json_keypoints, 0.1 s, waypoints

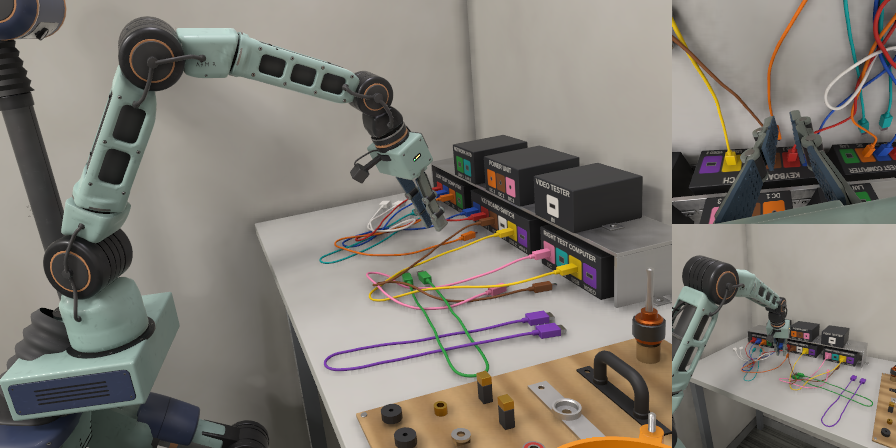R 625 140 59, 34 22 -91, -52 85 1, 20. Base. Camera 464 -976 444, -2 95 -32, 99 -3 -14
{"arm": {"points": [584.3, 113.6, 168.2, 635.8, 123.3, 58.4, 614.8, 157.5, 58.9]}, "base": [0.0, 0.0, 0.000]}

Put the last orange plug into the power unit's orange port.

{"arm": {"points": [588.9, 104.4, 155.8, 652.9, 125.5, 54.5, 629.8, 158.4, 54.7]}, "base": [0.4, -0.8, 0.000]}
